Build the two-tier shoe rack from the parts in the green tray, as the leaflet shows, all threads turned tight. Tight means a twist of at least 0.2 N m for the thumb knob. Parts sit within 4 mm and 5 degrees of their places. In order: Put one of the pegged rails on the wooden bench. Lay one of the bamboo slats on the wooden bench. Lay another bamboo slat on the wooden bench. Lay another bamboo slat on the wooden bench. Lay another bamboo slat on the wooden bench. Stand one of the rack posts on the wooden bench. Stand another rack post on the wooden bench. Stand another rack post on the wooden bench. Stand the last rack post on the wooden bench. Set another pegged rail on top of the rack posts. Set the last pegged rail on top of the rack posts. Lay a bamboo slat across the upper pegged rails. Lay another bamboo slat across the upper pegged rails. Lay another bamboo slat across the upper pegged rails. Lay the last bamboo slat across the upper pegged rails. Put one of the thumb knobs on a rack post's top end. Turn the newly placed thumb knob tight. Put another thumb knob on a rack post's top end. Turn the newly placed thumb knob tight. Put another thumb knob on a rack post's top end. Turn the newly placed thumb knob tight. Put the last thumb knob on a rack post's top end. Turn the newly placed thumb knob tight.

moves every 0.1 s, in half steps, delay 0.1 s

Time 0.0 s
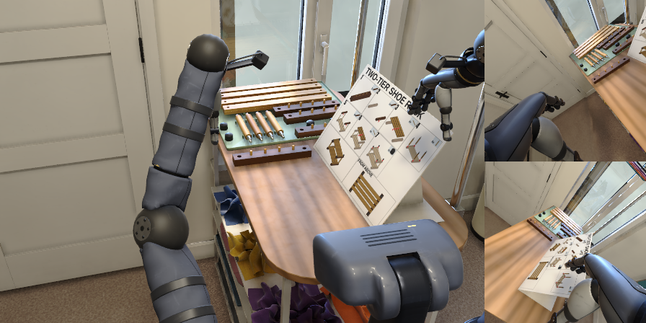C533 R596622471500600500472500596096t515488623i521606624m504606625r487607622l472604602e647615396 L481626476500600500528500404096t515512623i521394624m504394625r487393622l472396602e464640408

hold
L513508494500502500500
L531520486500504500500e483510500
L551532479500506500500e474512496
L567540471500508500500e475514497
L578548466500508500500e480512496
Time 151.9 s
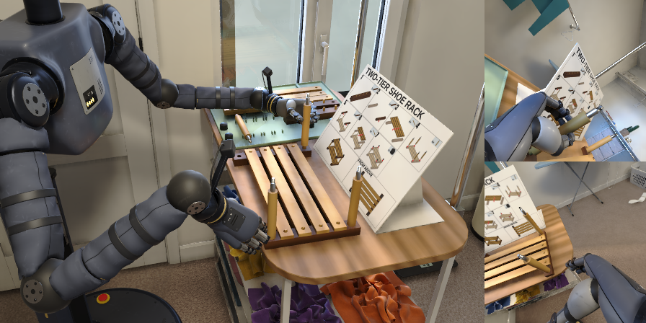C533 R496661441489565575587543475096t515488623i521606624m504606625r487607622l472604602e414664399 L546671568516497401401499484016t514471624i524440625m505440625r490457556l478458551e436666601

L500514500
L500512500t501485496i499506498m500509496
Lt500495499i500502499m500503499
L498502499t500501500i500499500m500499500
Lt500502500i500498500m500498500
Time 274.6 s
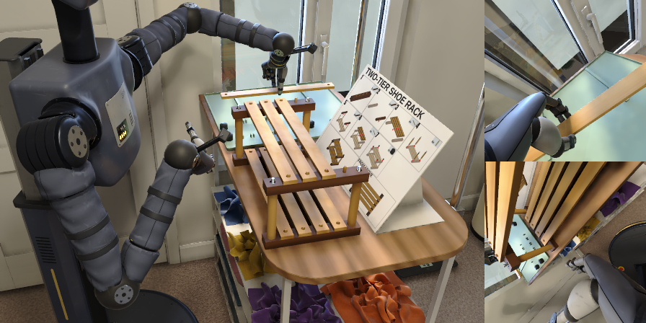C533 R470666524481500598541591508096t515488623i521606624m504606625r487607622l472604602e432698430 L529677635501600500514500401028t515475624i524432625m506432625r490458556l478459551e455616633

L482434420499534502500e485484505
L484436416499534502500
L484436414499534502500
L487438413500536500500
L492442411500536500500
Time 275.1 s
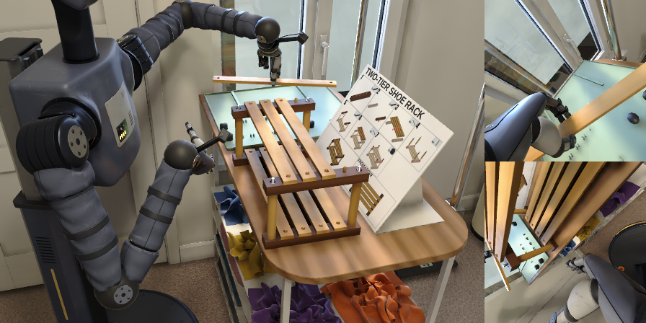C533 R470666524481500598541591508096t515488623i521606624m504606625r487607622l472604602e432698430 L524659614501600500483500401028t515475624i524432625m506432625r490458556l478459551e452612634

L498446407499536502500t499491498r500499500l500500499
L503450405499536502500e534462479
L510456403500538500500e539458472
L517462403500538500500e546460464
L526472403500536500500e550462460
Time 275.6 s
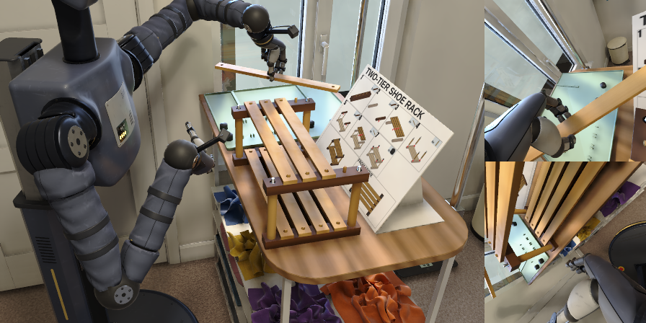C533 R470666524481500598541591508096t515488623i521606624m504606625r487607622l472604602e432698430 L523645589501600501451501413028t514475624i524432625m506432625r490457556l478459551e460604629

L533478401500536500500
L537484401499536502500
L539490401497534501500
L541494402498534499500
L541496402499534497500
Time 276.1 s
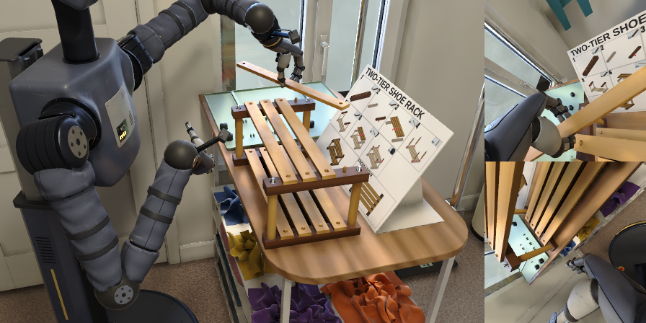C533 R470666524481500598541591508096t515488623i521606624m504606625r487607622l472604602e432698430 L532640562500600501425501434028t514475624i524432625m506432625r490457556l478459551e475596617

L539498401500534500500e544482442
L534500402500536500500e541484441
L532502403499536497500e537492444
L530508408499534497500e536502447
L524516422498530499500e531508454
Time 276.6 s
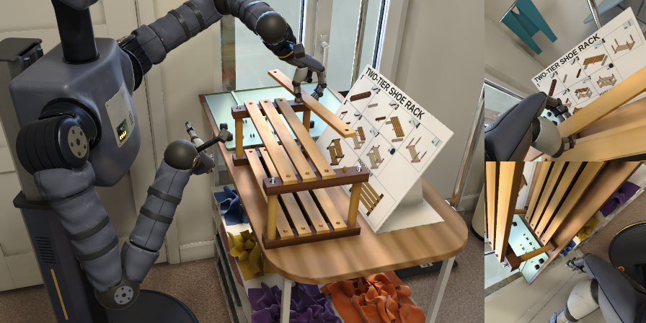C533 R470666524481500598541591508096t515488623i521606624m504606625r487607622l472604602e432698430 L542640536500600501408501462028t514475624i524432625m506432625r490457556l478459551e487592601

L518524438498524499500e523508464
L511530461498516499500
L504532478500510500500
L501520492
hold
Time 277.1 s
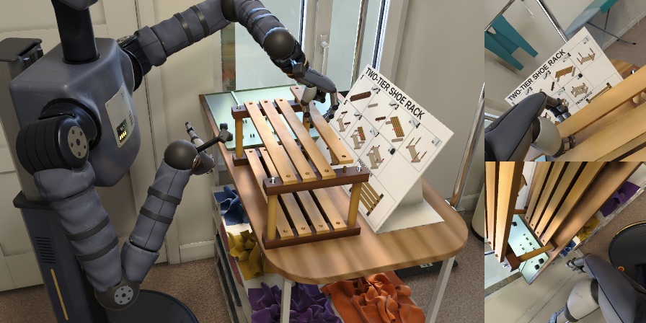C533 R470666524481500598541591508096t515488623i521606624m504606625r487607622l472604602e432698430 L546646521500600501402501481028t514475624i524432625m506432625r490457556l478459551e493595592

hold
hold
L500504500498496499500
L503508499498494499500t501491498i499504499m501505499
L501508498
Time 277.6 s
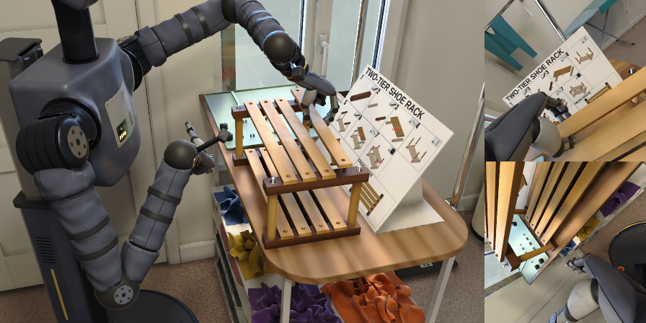C533 R470666524481500598541591508096t515488623i521606624m504606625r487607622l472604602e432698430 L546647521501600500402501480028t514475624i524432625m506432625r490457556l478459551e493595592

L501506498500498500500
L500510500
L499516502
hold
L500504500
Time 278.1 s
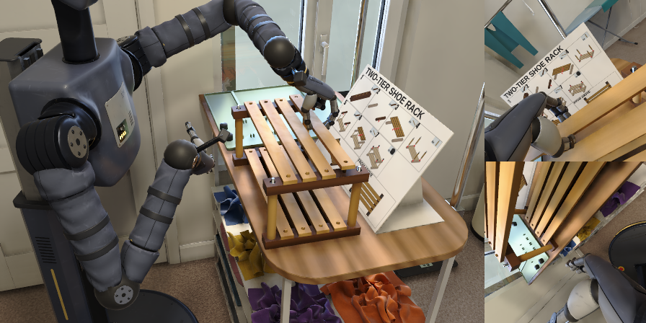C533 R470666524481500598541591508096t515488623i521606624m504606625r487607622l472604602e432698430 L547650520501600500402501478028t514475624i523432625m507432626r490457556l478459551e494597591

hold
hold
L498500499502500501500
L498502499
hold
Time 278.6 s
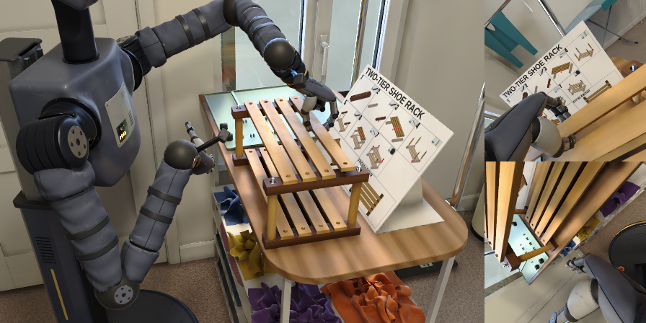C533 R470666524481500598541591508096t515488623i521606624m504606625r487607622l472604602e432698430 L547651520501600501402501478028t514475624i523432625m507432626r490457556l478459551e494597591

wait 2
L498502499503498499500
L498502499504498500500
hold
Lt502491498m499506498
hold
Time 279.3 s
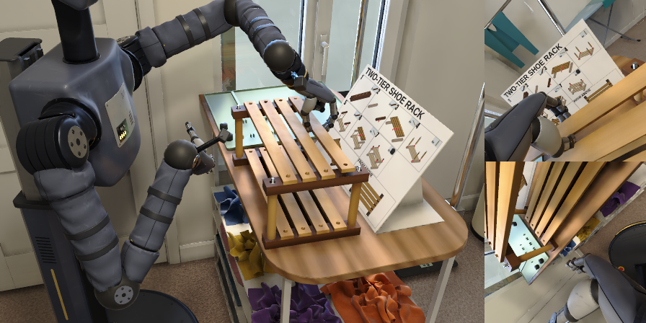C533 R470666524481500598541591508096t515488623i521606624m504606625r487607622l472604602e432698430 L546652520501600503403501477027t514475624i523432625m507432626r490457556l478459551e495597590

hold
L500500500t501496499i500502499m500503499
L502498501t499500500i500501500m501500500
L504498501t500502500i500498500m500498500
L504496501t500503500i500497500m500497500
L502494501t500503500i500496500m500496500
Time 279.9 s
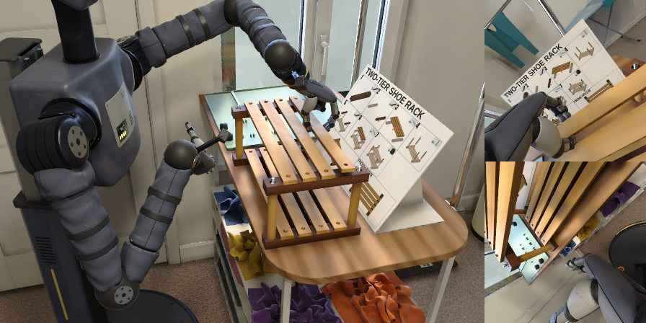C533 R470666524481500598541591508096t515488623i521606624m504606625r487607622l472604602e432698430 L547651521501600503403501477031t514477624i523431625m507430626r490457556l478459551e495597590

L500492500t500503500
L500494500m500497499r500501502l501502502
Lm499499499r500502506l501502505
Lt501500500r500502506l500501504
Lr500501502l500501506
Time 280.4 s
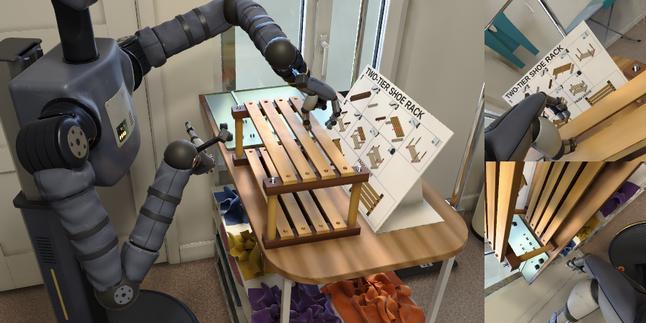C533 R470666524481500598541591508096t515488623i521606624m504606625r487607622l472604602e432698430 L547650521501600503403501477038t514480624i523427625m506426625r490459560l479461554e495596590

R499504497502500501500 L498496499t501499500r500500505l500500505
R498522484508500501500 L497474501500502500500t501494499i500502500m500502499r500500503l501500503
R496542466516500504500 L495452507500504500500t500499500i500501500m500502500r500500504l501500502
R495558448522500504500 L479442531500514500500t500496500i500502500m500502500r500500501l501500500
R493568435526500504500 L462448558500528500500t500502500i500499500r500500501e451490580
